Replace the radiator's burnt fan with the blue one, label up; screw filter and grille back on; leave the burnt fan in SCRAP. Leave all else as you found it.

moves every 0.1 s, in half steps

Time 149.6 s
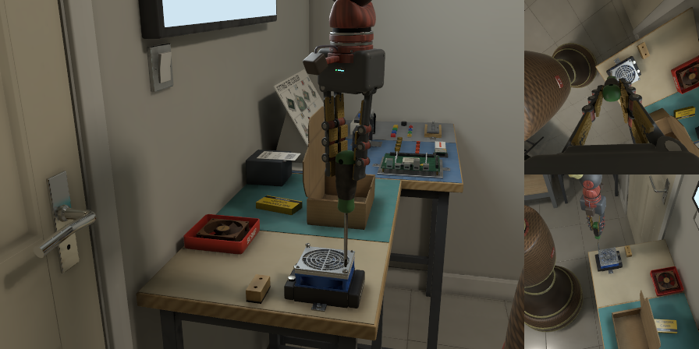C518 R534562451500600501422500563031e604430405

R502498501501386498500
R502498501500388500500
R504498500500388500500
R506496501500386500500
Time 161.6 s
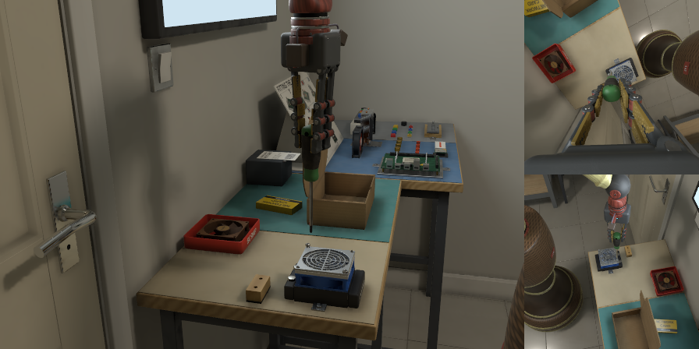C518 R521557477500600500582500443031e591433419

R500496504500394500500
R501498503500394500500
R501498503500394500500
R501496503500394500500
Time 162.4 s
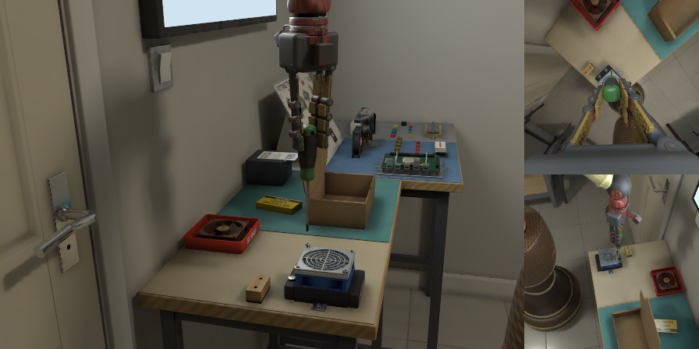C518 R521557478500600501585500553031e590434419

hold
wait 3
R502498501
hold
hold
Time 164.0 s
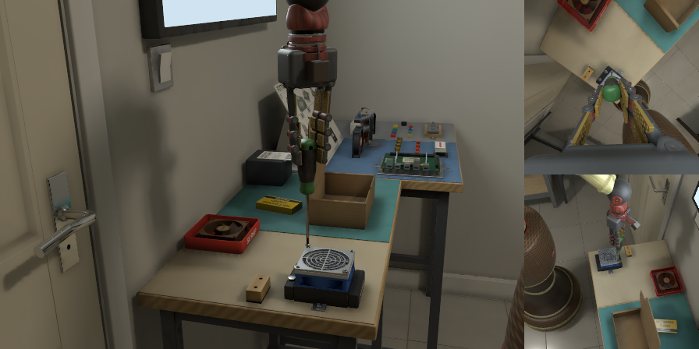C518 R520564477500600501594500533031e588436422

R503504499497612501500
R502504501497614501500
R502504501497614501500
R503504499499616502500
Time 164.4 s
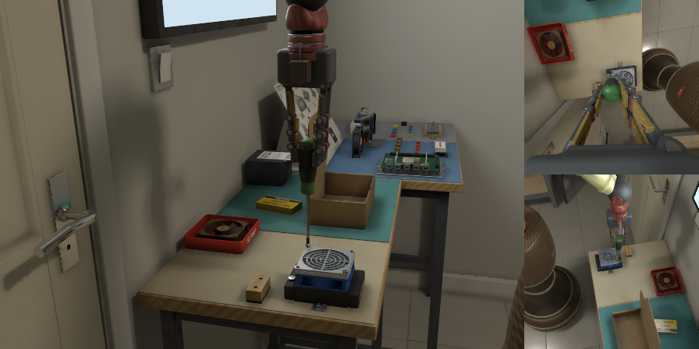C518 R520564478501600500588499453031e587436422

R503504499499616502500
R503504499499614502500
R503504499499614502500
R503504499499616502500
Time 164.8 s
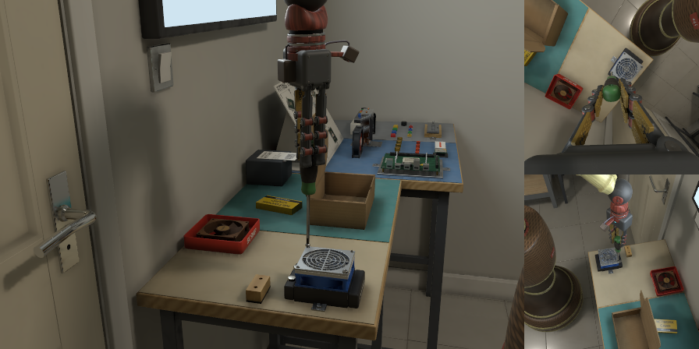C518 R520564478501600500524500403031e587436422

R504504500501616503500
R504504500501614503500
R504504502501614503500
R504504502501616503500
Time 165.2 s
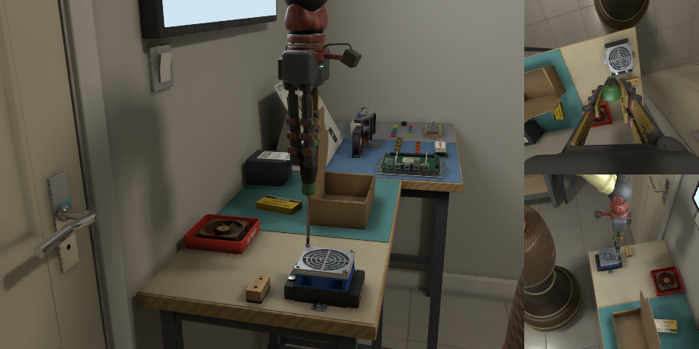C518 R520564478501600500444500417031e587436422

R504504502501616503500
R504504500501614503500
R504504500501614503500
R504504500501616503500
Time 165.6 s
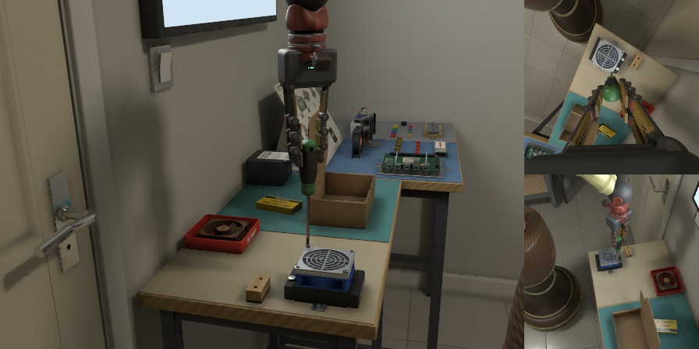C518 R520564478501600499401500486031e587436422

R504504500501616503500
R504504500502614501500
R503504499502614501500
R504504500502616501500
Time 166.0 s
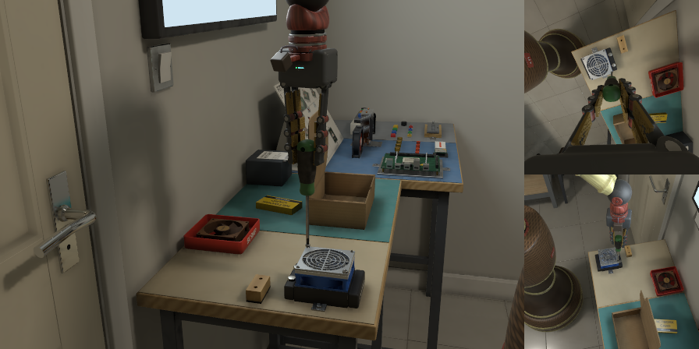C518 R520564478500600500423501564031e587436422

R504504500502616501500
R504498500502590501500
R504486500500544500500
R504482500500488500500
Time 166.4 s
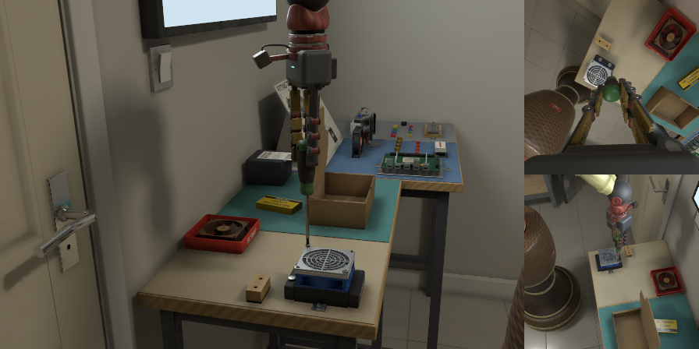C518 R521564478500600500474500596031e588436422

R504484500502432501500
R503494499502400501500
R502496501501388498500
R502496501501388498500
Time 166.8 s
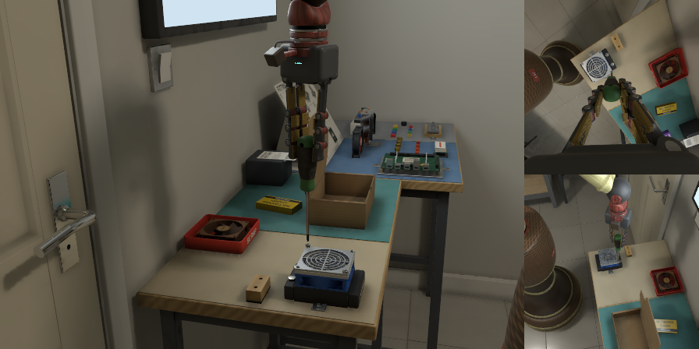C518 R521562478500600500422500562031e588435421

R502496501500388500500
R503498499500386500500
R503498499500386500500
R502498501501388498500
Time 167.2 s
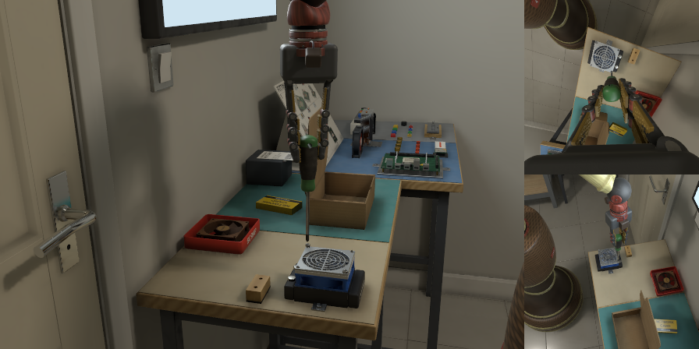C518 R521562478500600500401500484031e589435421

R502496501501388498500
R500496500500386500500
R501498498500386500500
R503498499500386500500
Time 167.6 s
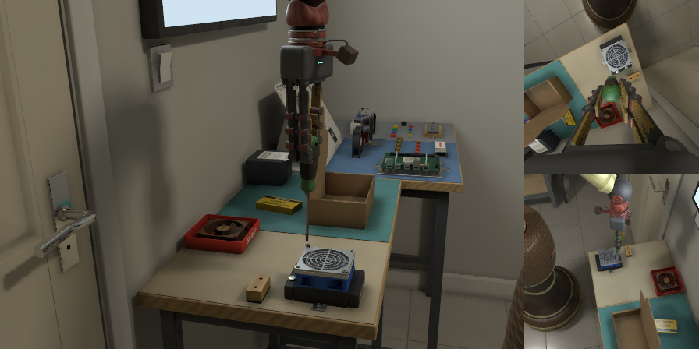C518 R520562478500600500446500416031e588435421

R503498499501386498500
R503496499500386500500
R503496499500386500500
R503496499500388500500
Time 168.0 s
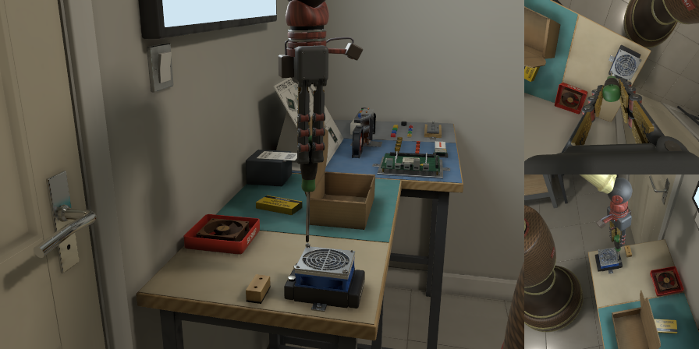C518 R520562478500600500526500403031e588435421

R503498499502388501500
R503498499502386501500
R503496499500386500500
R503496499501386498500
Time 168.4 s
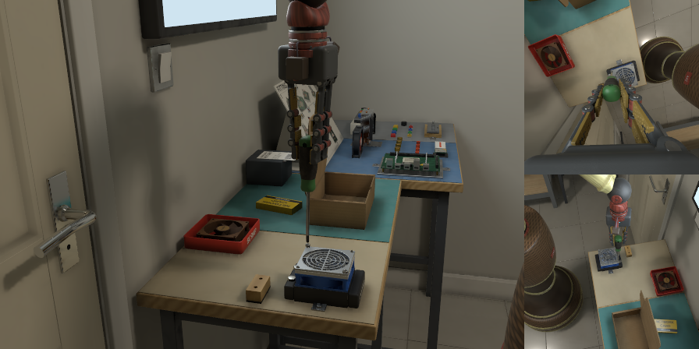C518 R520562477500600500589500454031e588435421

R503498499501386498500
R503498499500386500500
R504496500500388500500
R504500500500412500500
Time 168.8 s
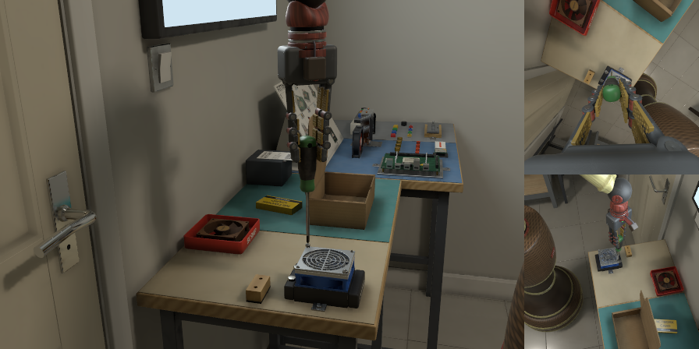C518 R520563477500600500594500535031e588435421

R503510499500456500500
R502512501500512500500
R502510501499568502500
R503510499499602502500
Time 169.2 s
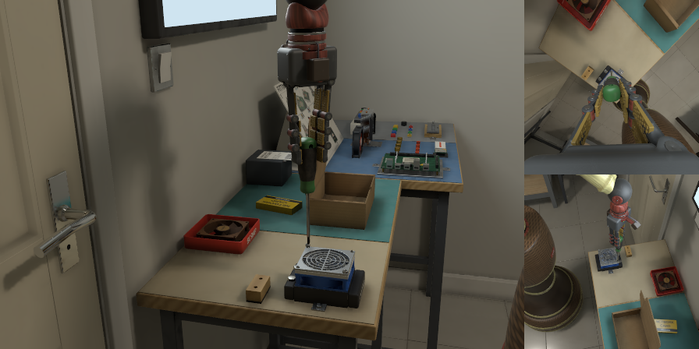C518 R520563478501600500594500533031e587436422

R503510499499614502500
R503510499499616502500
R503510499499616502500
R503510499501616503500
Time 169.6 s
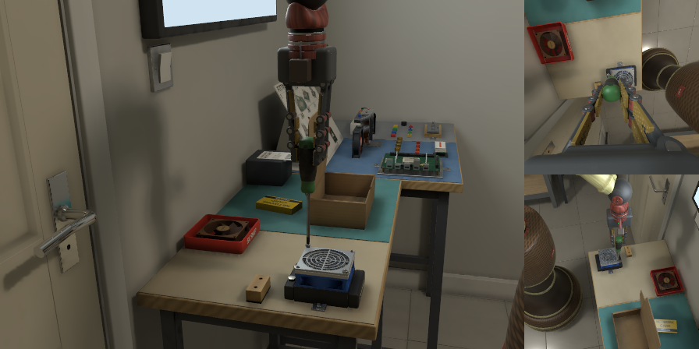C518 R520564478500600500588500453031e587436422

R503506497499616502500
R503504499499616502500
R503504499499616502500
R503504499499616502500
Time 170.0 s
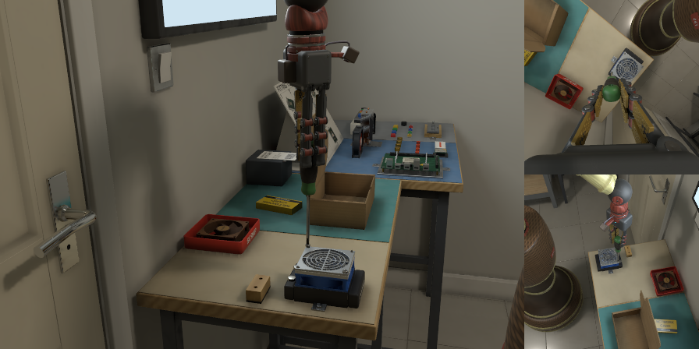C518 R520564478501600500525500403031e587436422

R503504499499616502500
R504504500498616504500
R504504500500616504500
R504504500501616503500
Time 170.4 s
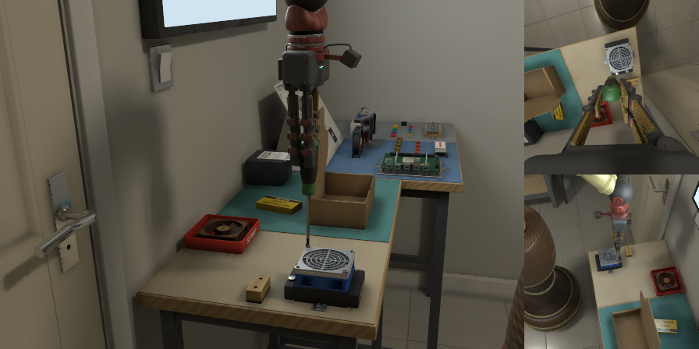C518 R520564478501600500444500417031e587436422

R503504499499616502500
R503504499499616502500
R504504500501616503500
R504504500501616503500
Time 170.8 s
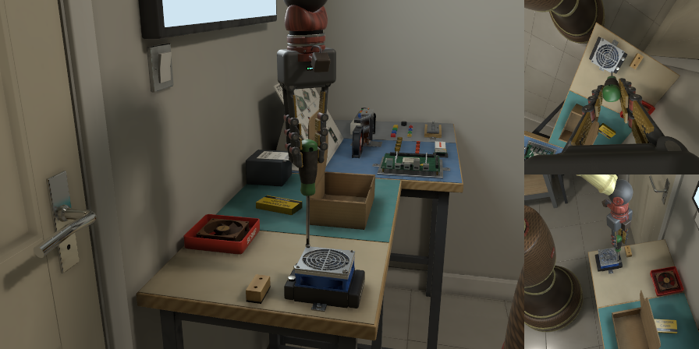C518 R520564478501600500401501485031e587436422

R504504500501616503500
R503504499501616503500
R503504499502616501500
R503504499502616501500
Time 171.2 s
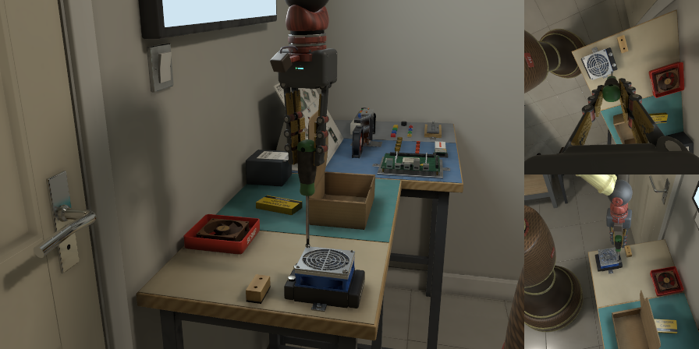C518 R521564478501600499423501564031e587436422

R504504500502616501500
R504504500501592503500
R504504500502548501500
hold
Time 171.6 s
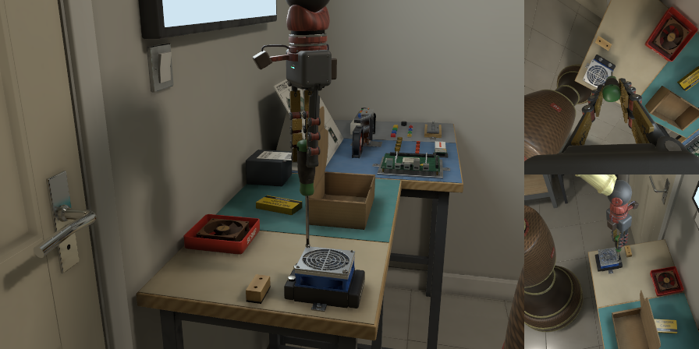C518 R521564478500600499473501596031e587436422

hold
hold
R504492500
R504484500502494501500
